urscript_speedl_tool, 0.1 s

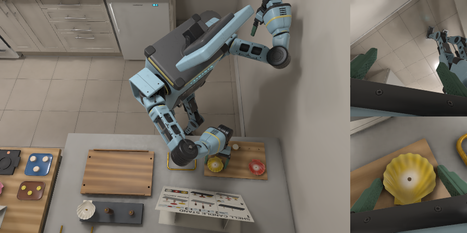R 200 1349 384, -16 81 -57, -96 0 28, 101. L 454 1004 1061, -1 100 1, -73 0 -68, 110. Base. Camera 1378, -2 89 45, 100 2 0

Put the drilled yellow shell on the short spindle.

speedl(in_tool([0.000, 0.000, 0.000, 0.00, 0.00, 0.00]), a=5) # right
rq_move(27) # right
speedl(in_tool([0.000, 0.000, 0.000, 0.00, 0.00, 0.00]), a=5) # left
rq_move(0) # left
set_base([0.000, 0.000, 0.00])
